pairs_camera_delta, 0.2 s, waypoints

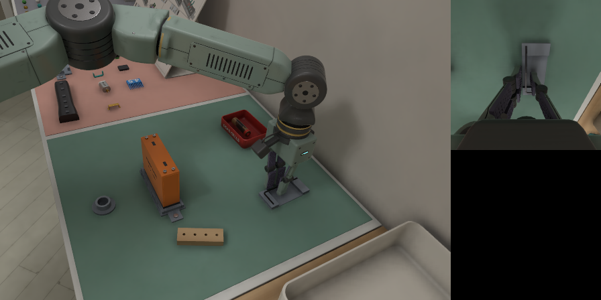R 113 71 733, -8 75 66, 53 59 -61, 16. Base. Camera 551, 9 -74 -66

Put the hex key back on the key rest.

position x=+0 y=+0 z=+0 rotation rx=-0.1 ry=+0.0 rz=+0.0 grip=+6 | base forward=+0 left=+0 turn_left=+0.0
